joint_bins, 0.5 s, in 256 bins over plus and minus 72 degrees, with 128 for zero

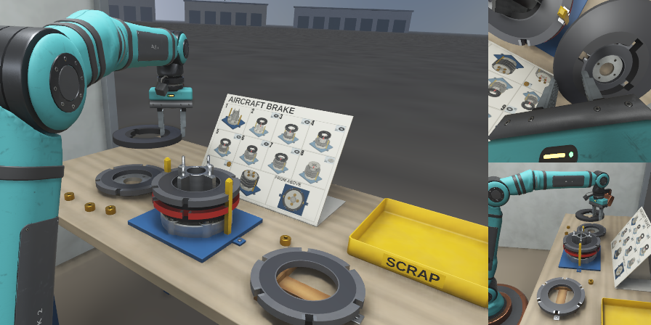R joints -5 13 81 -1 86 -16, 787 55 190, 0 -1 -100, -35 94 -1, 44. Camera -147 -336 482, 92 18 -35, 21 -98 4

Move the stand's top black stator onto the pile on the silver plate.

120 138 130 128 116 136 79
